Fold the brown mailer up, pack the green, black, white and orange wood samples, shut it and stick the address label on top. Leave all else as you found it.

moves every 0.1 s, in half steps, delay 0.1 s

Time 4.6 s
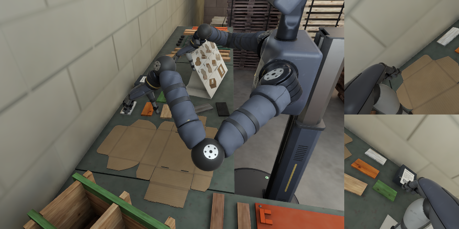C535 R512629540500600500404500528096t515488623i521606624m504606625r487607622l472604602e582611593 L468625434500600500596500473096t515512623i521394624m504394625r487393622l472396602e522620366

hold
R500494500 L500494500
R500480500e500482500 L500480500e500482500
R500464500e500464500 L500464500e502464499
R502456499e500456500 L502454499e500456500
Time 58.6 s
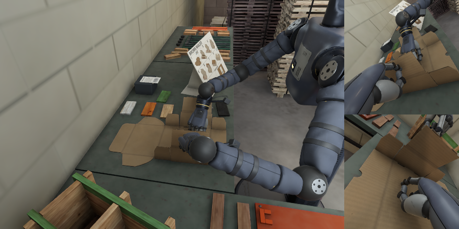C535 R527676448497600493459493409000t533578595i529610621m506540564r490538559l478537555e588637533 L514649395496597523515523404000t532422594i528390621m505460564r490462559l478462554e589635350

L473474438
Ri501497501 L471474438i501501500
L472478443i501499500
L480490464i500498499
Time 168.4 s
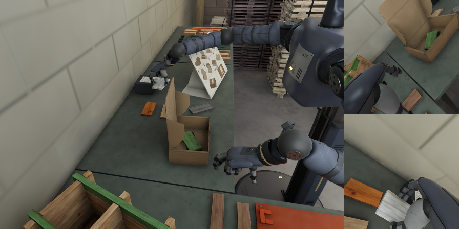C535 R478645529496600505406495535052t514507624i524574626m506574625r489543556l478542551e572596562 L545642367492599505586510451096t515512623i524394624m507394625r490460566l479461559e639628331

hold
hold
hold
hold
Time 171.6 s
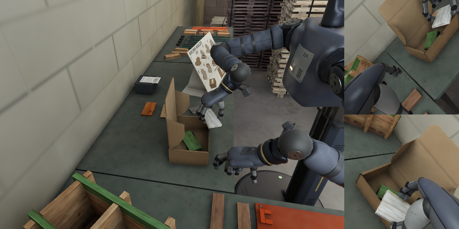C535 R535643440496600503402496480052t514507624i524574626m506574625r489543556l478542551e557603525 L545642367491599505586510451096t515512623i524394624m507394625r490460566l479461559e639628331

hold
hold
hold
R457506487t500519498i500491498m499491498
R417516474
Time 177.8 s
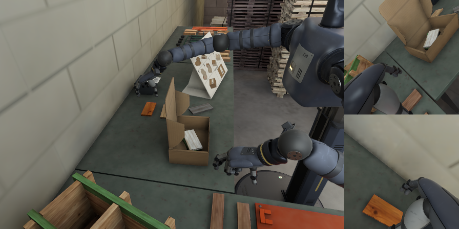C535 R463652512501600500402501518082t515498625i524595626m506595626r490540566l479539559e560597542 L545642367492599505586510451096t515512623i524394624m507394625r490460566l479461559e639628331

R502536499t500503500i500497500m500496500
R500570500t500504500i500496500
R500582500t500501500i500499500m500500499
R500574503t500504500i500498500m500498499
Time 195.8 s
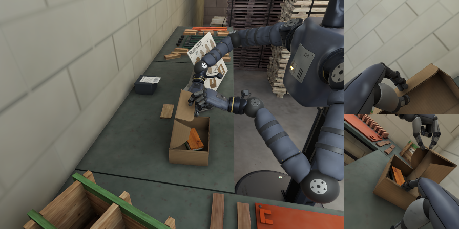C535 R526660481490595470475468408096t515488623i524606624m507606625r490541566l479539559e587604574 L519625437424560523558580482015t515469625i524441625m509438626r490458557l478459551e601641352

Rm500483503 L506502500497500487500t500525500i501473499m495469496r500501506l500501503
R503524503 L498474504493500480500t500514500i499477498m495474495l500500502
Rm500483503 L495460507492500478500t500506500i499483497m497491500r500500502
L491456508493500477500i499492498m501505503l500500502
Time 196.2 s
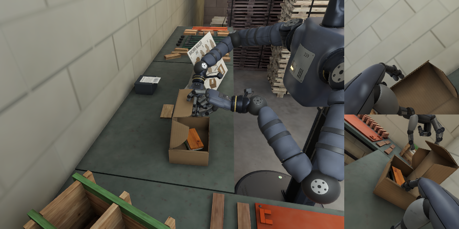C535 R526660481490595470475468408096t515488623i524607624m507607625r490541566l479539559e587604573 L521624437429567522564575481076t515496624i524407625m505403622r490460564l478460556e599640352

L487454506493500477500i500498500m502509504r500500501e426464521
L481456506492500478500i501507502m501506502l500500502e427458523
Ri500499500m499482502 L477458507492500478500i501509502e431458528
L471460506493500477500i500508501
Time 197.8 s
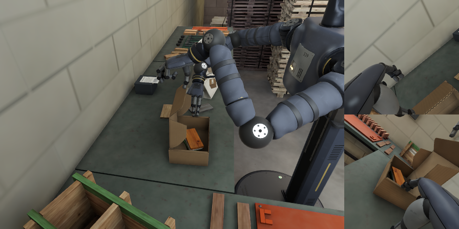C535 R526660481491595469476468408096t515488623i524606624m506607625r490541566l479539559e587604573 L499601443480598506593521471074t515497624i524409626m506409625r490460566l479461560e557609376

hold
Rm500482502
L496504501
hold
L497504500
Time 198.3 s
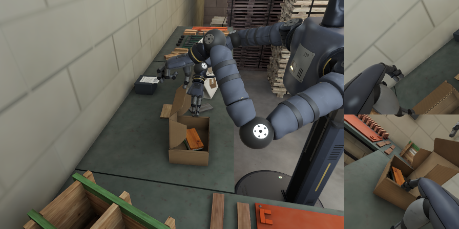C535 R526660481491595469476468408096t515488623i524606624m506607625r490541566l479539559e587604573 L499601443479598506593521471074t515497624i524409626m506409625r490460566l479461560e557609376

hold
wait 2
L487512500
L480520501
L487524500
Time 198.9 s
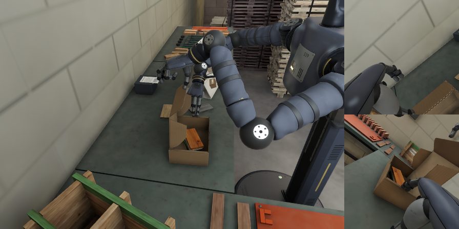C535 R526660481490595470476468408096t515488623i524606624m506606625r490541566l479539559e587604573 L498602443479598506593522471074t515497624i524409626m506409625r490460566l479461560e557610375

L500526500500500497500
L521530497498500494500
L537530494496500490500
L543530492497500487500
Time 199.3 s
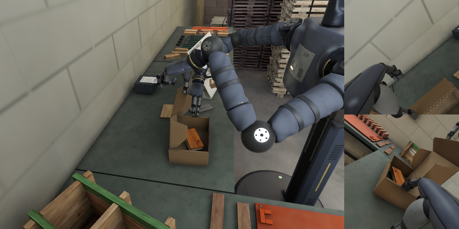C535 R526660481491595469476468408096t515488623i524606624m506606625r490541566l479539559e587604573 L499607443481598505594519471073t515497624i524409626m506409625r490460566l479461560e559613375

L546534492495500485500
L556548491
Rm499483502 L565564489e537540466
L557570490
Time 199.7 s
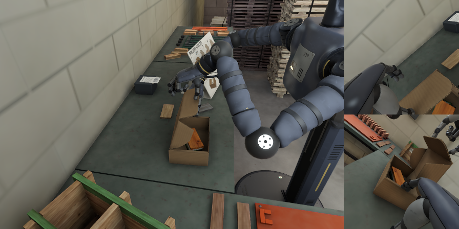C535 R526660481491595469476468408096t515488623i524606624m507606625r490541566l479539559e587604573 L511615441489599503595511470072t515496624i524409626m506409625r490460566l479461560e563618372

L540568492t500502500
L520564496
L503558500
L491546502
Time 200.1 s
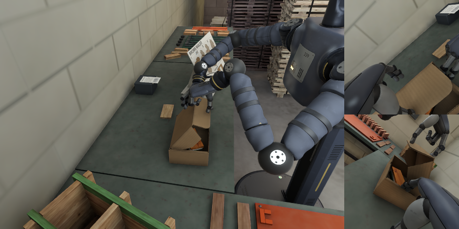C535 R526660481490595470476468408096t515488623i524606624m506606625r490541566l479539559e587604573 L521629439489599503595511471074t516498624i524409626m506409625r490460566l479461560e571627365

L486534502
L483528502t499497501
L483526502t499496501
Rm500483503 L487528500t499494501
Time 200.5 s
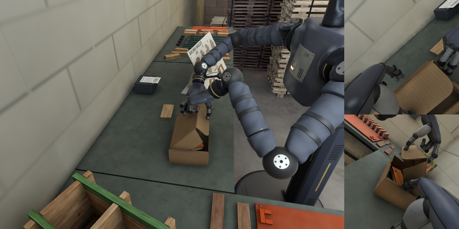C535 R526660481490595470476468408096t515488623i524606624m506606625r490541566l479539559e587604573 L520637439490599503595510471078t515501624i524409626m506409625r490460566l479461560e574630364

L494534500t499493501
L502540499t499493501
L506542498t499492501
Rm500483502 L507536496505500512500t499492500
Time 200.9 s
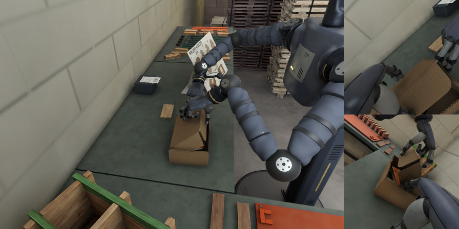C535 R526660481490595470476468408096t515488623i524606624m506607625r490541566l479539559e587604573 L520643439490599503595510471076t515500624i524409626m506409625r490460566l479461560e577632363

R501524504 L507530496507500523500t499492500
L512528495508500528500t499492500
L515524495508500525500
Rm500483502 L514518498503500503500e517504486
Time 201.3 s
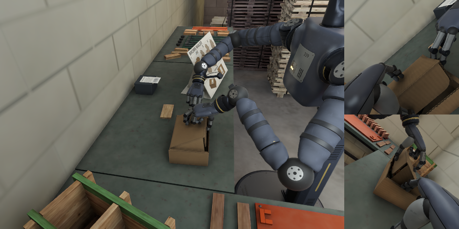C535 R526660481490595470476468408096t515488623i524606624m506607625r490541566l479539559e587604573 L523649439480598506593521471074t515498624i524409626m506409625r490460566l479461560e587637358

L514510498494500481500
L514514498492500478500i500504500m500503500
L517522498494500484500t500499500i500505500m500505500
L519526497498500489500t501504500i500505500m501506500
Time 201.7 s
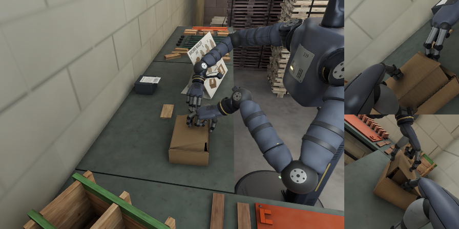C535 R526660481491595469476468408096t515488623i524606624m507607625r490541566l479539559e587604574 L527653438482598505594519471071t514492625i524406625m506405625r490460566l479461560e587637357

L516528497499500493500t501505500
L507520499499500496500i500501501m500505501
Li500499501m500504501
Li500498500
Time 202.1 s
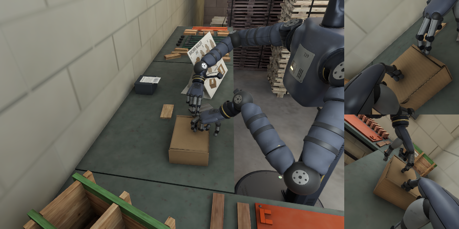C535 R526660481490595470476468408096t515488623i524606624m506606625r490541566l479539559e587604573 L531657437487599504595514471071t515496625i524411625m507409625r490460566l479461560e589638357

hold
hold
R515488508512506492500t500508502i500487502m500486501 L488468486500500500500t500493500i500507500m500509500
R529454512515516490500t500512501i500483501m500486500 L477432470501496504500t500489500i500512500m500512500
R543438516515526493500t500511501m500491499e515418529 L465424451503490516500t500489500i500512500m500512500
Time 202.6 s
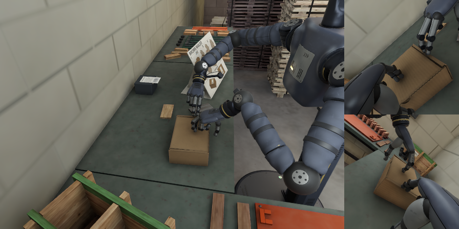C535 R528659481492596472473471408096t515489624i524603625m506600626r490541566l479539559e587602575 L530655436487599504595514471069t515496625i524410625m507413626r490460566l479461560e588637356

R560442517516530494500t500510500i500489500m500489500e527426532 L461438436505484524500t500490500i500512500m500512500
R567448516515532493500t500510500i500487500m500488500 L458446430505482527500t500491500i500510500m500506500
R558458516512532492500t500511500i500487500m500488500 L454450429504482529500t500491500i500505500m500506500
R533476511507522496500t500510500i500488500m500488500 L451450428505482530500t500497500i500504500
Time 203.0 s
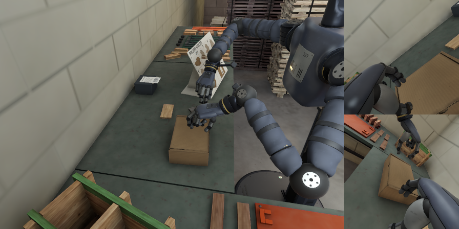C535 R540647486492598484453482414065t515504625i524584625m506584626r490541566l479539559e593587582 L521640423471596505594529482040t515482625i524426625m507427626r490460566l479461560e590631348

Rt500510500i500495500m500489500 L455454436505484527500i500501500m500501500
R500500500t500510500i500495500m500495500 L473474460503490516500t500496499i500504500m500503499l500500499
Rt500510500i500497500m500496500 L491492487t500498500i500501500m500500499l500499500
Rt500503499i499495499m500496499 Ll500499500
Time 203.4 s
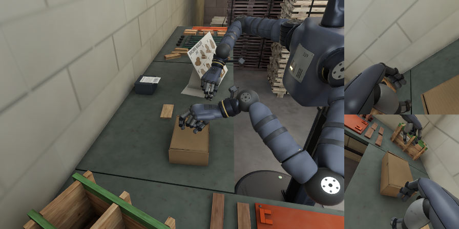C535 R544643487492599488445486418041t515517625i524573625m506572626r490541566l479539559e596586584 L512630410454589503588546493033t515478625i524430625m507430626r490460566l479461559e595628342

Rt500502500i500499500m500498500 Lm500499500l500500501
Rt500504499i500498500m500498499
Rt501512498i500496500m500496499r500500498l500500498
Rt500502500i500499500m500499500r500499500l501500500 L503500500
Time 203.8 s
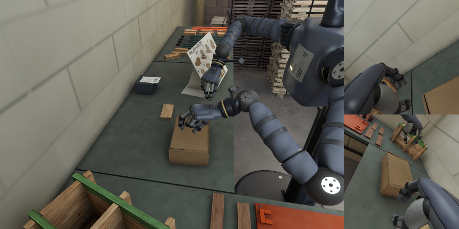C535 R544643487492599488445486418033t515521624i524569625m506569625r490541566l479539559e596586583 L511630410454589503588547493031t515476625i524431625m507430625r490460566l479461560e595628342

Ri500502501m500502501r500500501l500500501 L504500499
Ri500503500l500500501 L503500500
Ri500502500 Le499496496
Rm500501500 L500500500
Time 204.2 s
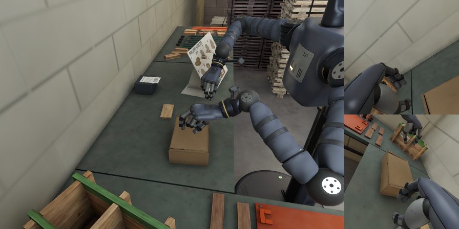C535 R544643487492599488445486418030t515525624i524569626m506569625r490540566l479539560e596586583 L512630410454589503588546493031t515477625i524430625m507430625r490460566l479461560e595628342

hold
hold
L501502504500502500500
L502508514499508498500
L504514526499516496500
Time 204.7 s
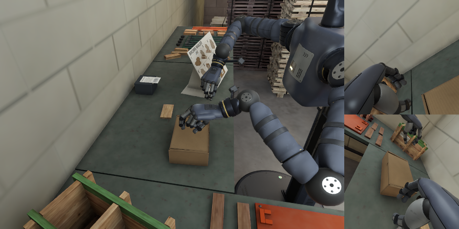C535 R544643487492599488445486418031t515524624i524570625m506570625r490540566l478539560e596586583 L512630410454589503588547493031t515477625i524430625m507430625r490460566l479461560e595627341

L506518534502522493500
L511522543502528490500e493488492
L516524552502534490500e491482492
L521524558505540490500e492486494
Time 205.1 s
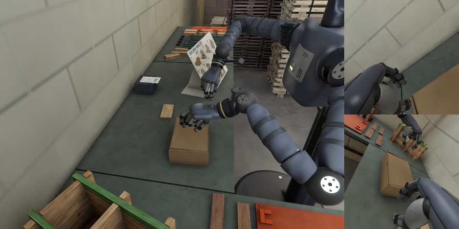C535 R544644487492599488445486418031t515524624i524570625m506570625r490540566l478539560e596586583 L513634417458590510588543481031t515477625i524430625m507430625r490460566l479461560e594626341

L527522562509542489500e492486494
L529520562514542488500e490484495
L531512563519544489500e489482494
L532506562525542492500e489480494
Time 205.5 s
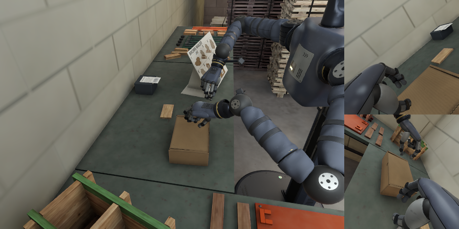C535 R544643487492599488445486418031t515524624i524570625m506570625r490540566l478539560e596586583 L520639433473592527581537454031t515477625i524430625m507430625r490460566l479461560e591623340

L530496556529536494500e491478492
L522484547534530494500e491478492
L510476536539522496500e491478492
L495470525540512497500e491478492
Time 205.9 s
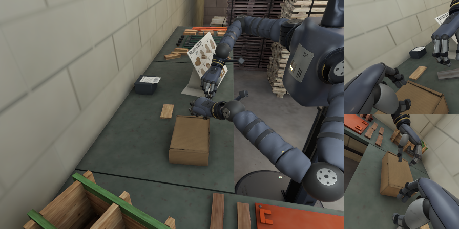C535 R544643487492599488445486418031t515524624i524570625m506570625r490540566l478539560e596586583 L527638446489585552568545442031t515477625i524430625m507430625r490460566l479461560e589619339

L478464511541502499500e491476492
L462464496541490502500e492476491
L445466479538480501500e493478492
L432472464534470503500e493478492
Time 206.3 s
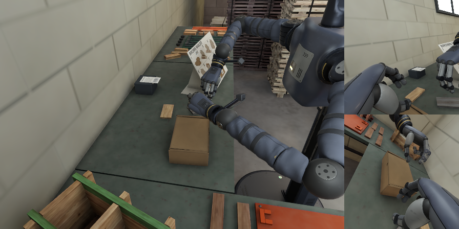C535 R544644487492599488445486418031t515524624i524570625m506570625r490540566l478539560e596586583 L522630450490565575567561457031t515477625i524430625m507430625r490460566l479461560e587614337

L417482447528460502500e495478494
L414492431521456500500e496478493
L414502418516452500500e496480493
L418512407510448499500e496480493
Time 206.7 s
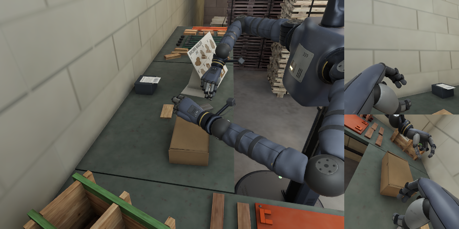C535 R544643487492599488445486418031t515524624i524570625m506570625r490540566l478539560e596586583 L504625439467548581573567490031t515477625i524430625m507430625r490460566l479461560e586609335

L425520401505446496500e498480494
L435526397499448493500e498480494
L448528400496452493500e499486496
L460528405493456492500e499488496
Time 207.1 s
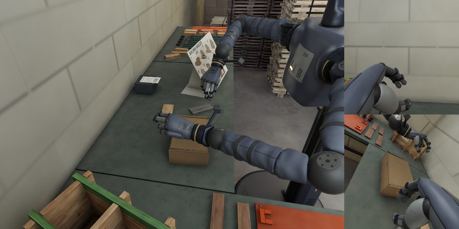C535 R544643487492599488445486418031t515524624i524570625m506570625r490540566l478539560e596586583 L486629416439546564572565523031t515477625i524430625m507430625r490460566l479461560e585604334

L471528414493462492500e499488496
L480524428493468492500e499492498
L487520442493474492500e499492498
L493514458495482494500
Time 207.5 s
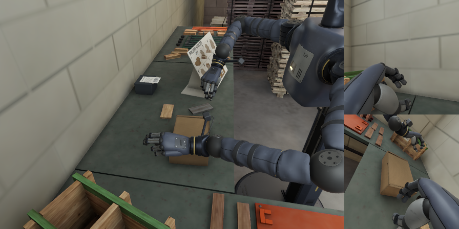C535 R544643487492599488445486418031t515524624i524570625m506570625r490540566l478539560e596586583 L478636396426552542567563540031t515477625i524430625m507430625r490460566l479461560e585602333

L496508474497488497500
L498504489
hold
hold
